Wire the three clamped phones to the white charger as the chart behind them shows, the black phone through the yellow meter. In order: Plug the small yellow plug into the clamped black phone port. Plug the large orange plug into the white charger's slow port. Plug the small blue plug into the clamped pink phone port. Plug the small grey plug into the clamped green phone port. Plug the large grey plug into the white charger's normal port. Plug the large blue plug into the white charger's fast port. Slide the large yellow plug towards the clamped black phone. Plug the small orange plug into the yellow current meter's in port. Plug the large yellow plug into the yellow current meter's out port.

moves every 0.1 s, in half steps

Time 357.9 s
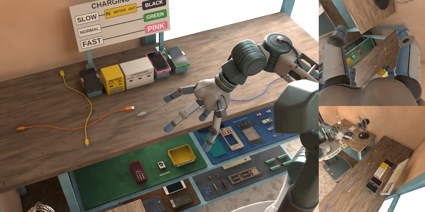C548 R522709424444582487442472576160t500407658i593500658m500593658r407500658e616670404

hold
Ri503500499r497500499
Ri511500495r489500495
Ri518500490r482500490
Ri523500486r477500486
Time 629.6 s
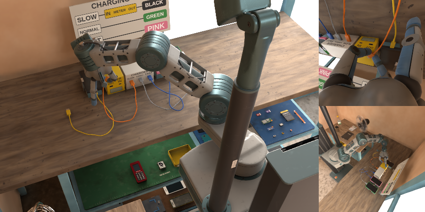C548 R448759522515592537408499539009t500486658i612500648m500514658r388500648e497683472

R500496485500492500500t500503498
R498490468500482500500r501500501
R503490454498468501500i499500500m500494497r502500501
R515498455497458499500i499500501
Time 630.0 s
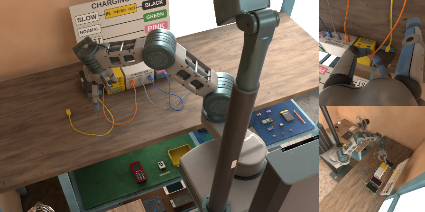C548 R448758515509592539403500523009t500486657i612500648m500514658r389500648e502679470

R540508476496452500500i498500501
R558514499496450501500
R569518511496448501500i500500499r501500501
R567520517496450501500i499500501
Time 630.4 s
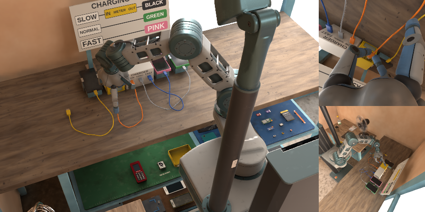C548 R460761515495592538401500487009t500486657i611500648m500514657r390500649e521671472

R548534518496464500500
R528544521496478500500
R506542521
R498528518498496501500i501500499
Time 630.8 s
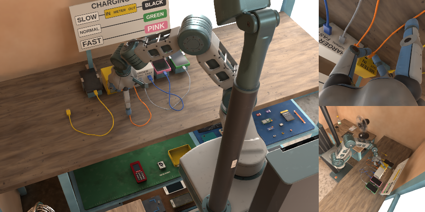C548 R464769519490593535404500473009t500486657i610500650m500514657r391500650e529671476

R498512512
R500504504
Ri499500500
hold
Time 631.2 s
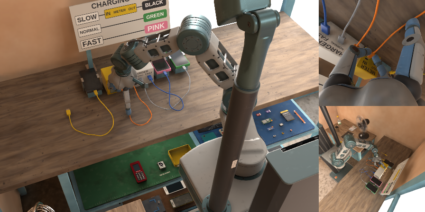C548 R464770519489593535404499472009t500486657i610500649m500514657r390500649e528671477

hold
hold
R500502504499500503500
R498502507499498503500
R499500509499498503500
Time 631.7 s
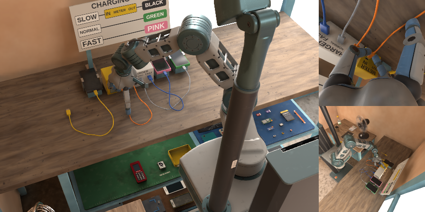C548 R464770520488593535404498472009t500486657i610500649m500514657r390500649e528671478

R498500507
R498502507
R498502505
R497504503
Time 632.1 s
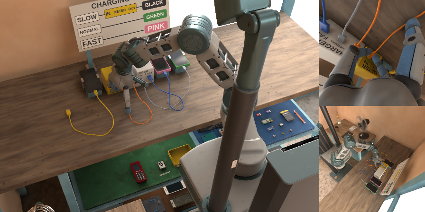C548 R464770521487593535404497472009t500486657i610500648m500514657r390500649e529672478

R497504503
R497504503
R497504503
R497504503
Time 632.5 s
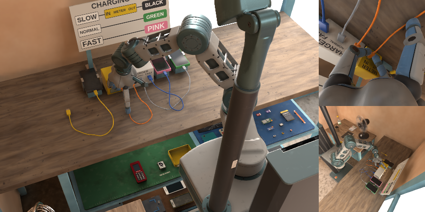C548 R463770522487593535404498472009t500486657i611500648m500514657r389500649e528672478

hold
R497502503
hold
hold
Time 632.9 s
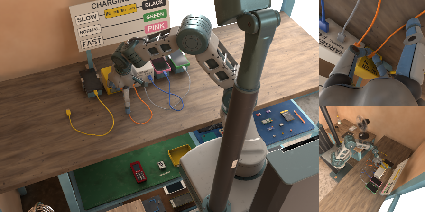C548 R463770522487593535404498472009t500486657i611500648m500514657r389500649e528672479

hold
R497500503
R497498503
hold
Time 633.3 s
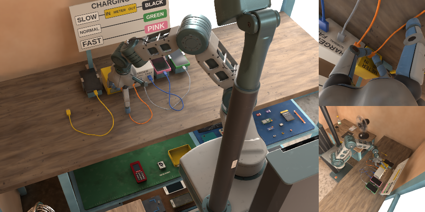C548 R463770522487593535404498472009t500486657i611500648m500514657r389500649e528672479

R499498503
hold
hold
hold
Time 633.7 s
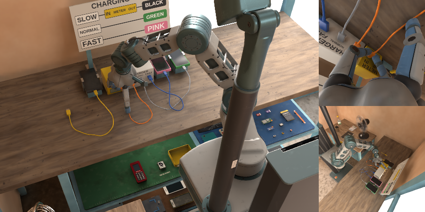C548 R463770522487593534404498472009t500486657i610500648m500514657r390500649e528672479

R499502503507500502500t500509495m500486492r500500499
R501504504512500504500t500517490i499500501m500474484r502500501
R501504502510500504500t500524485i496500503m500465474r504500503
R501506504i494500504r506500504
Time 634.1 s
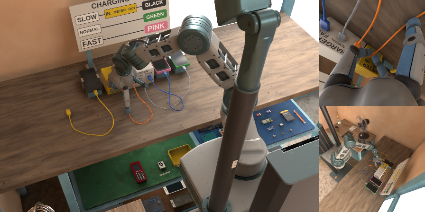C548 R463769522486591538404497471005t500488656i611500648m500512656r392500650e528671477

R500508504i493500504r507500504
Ri493500504r504500502
Rr504500502
Rm500466474r506500503
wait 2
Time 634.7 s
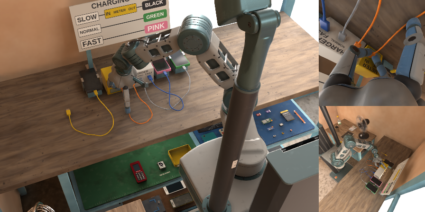C548 R463770522486591538404497472005t500488656i611500648m500512657r396500653e528671478

hold
hold
Rt500523485r506500503
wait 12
R501508502
R502508499
R499510498
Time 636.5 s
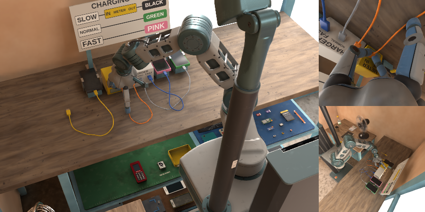C548 R463769522486591538404497472005t500488656i611500648m500512657r397500653e529671477

hold
R498512501
R497512503
hold
R498512505
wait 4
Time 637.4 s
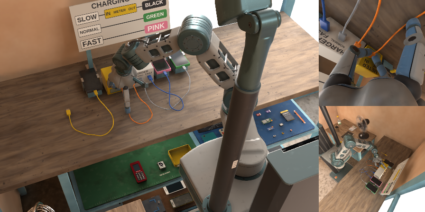C548 R463770522486591538404497471005t500488656i610500648m500512657r397500653e528671478

hold
hold
hold
hold
hold
hold
hold
hold
hold
hold
hold
hold
hold
hold
hold
hold
hold
hold
Ri493500504
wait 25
R500512500t500521487m500468477r506500503
R500510496504500500500t500515491m500476484
R503506490502500499500t500512494m500481489
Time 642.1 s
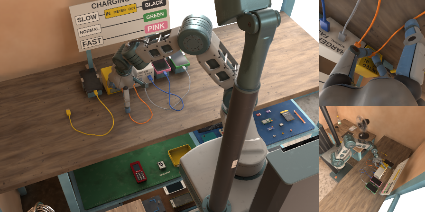C548 R463769522486591538404497472006t500488656i608500650m500513657r397500653e529671477

R506502487499500498500t500509496m500485492
R506502487499500498500t500507497i495500503m500488494
Rt500506497i495500503m500490495
R502504495t500505497m500491495
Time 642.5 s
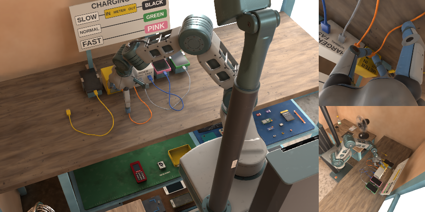C548 R464769520487592537404497472007t500487657i603500653m500513657r397500653e529671477

Rt500505498i496500503m500492496r505500502
R501504497t500504498i497500502m500493496r503500502
Ri499500501m500493497r501500501
Rt500504498i501500499m500494497r499500500
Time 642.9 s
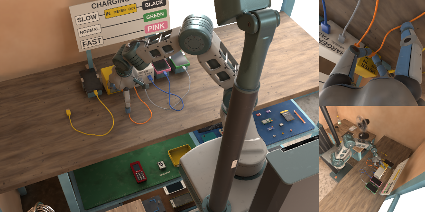C548 R464769519487592537404497472008t500487657i602500654m500514657r397500653e529671477

Ri503500499r499500499
R500504500500500500500i504500498r498500499
R501504502499494498500i505500497m500494497r497500498
R501506504500482496500r497500498
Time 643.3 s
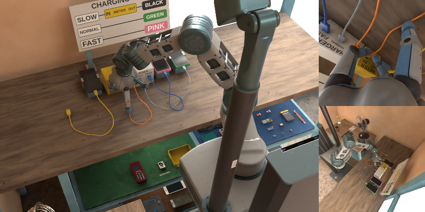C548 R464769520486592536405498469008t500487657i605500652m500514657r394500652e529671477

R501504508503480497500i504500497
R501502508501488497500r498500499
R498502507
R498504505t500503499i501500500
